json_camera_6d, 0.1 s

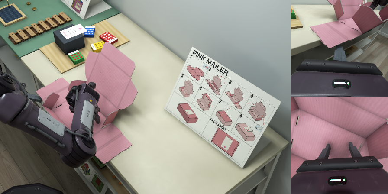R -232 90 1672, 12 44 89, 93 26 -25, 60. L -482 11 1800, 94 23 24, 0 73 -69, 0. Base. Camera 2090, 0 -69 -73
{"right": {"position": [-0.232, 0.090, 1.672], "rotation": [0.342, -0.860, 0.379, 0.932, 0.260, -0.253], "gripper": 0.060}, "left": {"position": [-0.482, 0.011, 1.800], "rotation": [0.331, -0.649, -0.685, -0.004, 0.725, -0.689], "gripper": 0.000}, "base": [0.000, 0.000, 0.000]}

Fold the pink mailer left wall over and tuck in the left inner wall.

{"right": {"position": [-0.232, 0.099, 1.680], "rotation": [0.345, -0.856, 0.384, 0.932, 0.263, -0.251], "gripper": 0.060}, "left": {"position": [-0.469, -0.008, 1.799], "rotation": [0.331, -0.641, -0.693, -0.044, 0.723, -0.690], "gripper": 0.000}, "base": [0.000, 0.000, 0.000]}
